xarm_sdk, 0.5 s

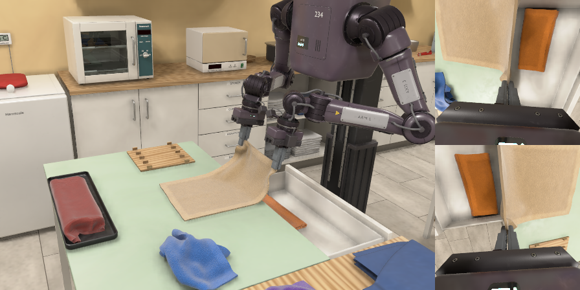R 306 -107 927, 21 0 -98, 98 -1 21, 3. L 307 109 927, 21 0 -98, -98 0 -21, 3. Base. Camera 1031 1100 1482, -43 -82 -38, -89 45 2
right.set_servo_cartesian([306.4, -107.3, 926.6, 168.1, 0.0, 89.5])
right.set_gripper_position(22)
left.set_servo_cartesian([306.7, 109.0, 927.1, -167.8, -0.3, -90.0])
left.set_gripper_position(20)
base.move(0.0, 0.0, 0.0)

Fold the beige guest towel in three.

right.set_servo_cartesian([337.6, -115.5, 923.6, 173.1, 0.4, 93.7])
right.set_gripper_position(26)
left.set_servo_cartesian([345.0, 104.6, 924.0, -173.2, 0.6, -96.0])
left.set_gripper_position(25)
base.move(0.0, 0.2, 0.0)
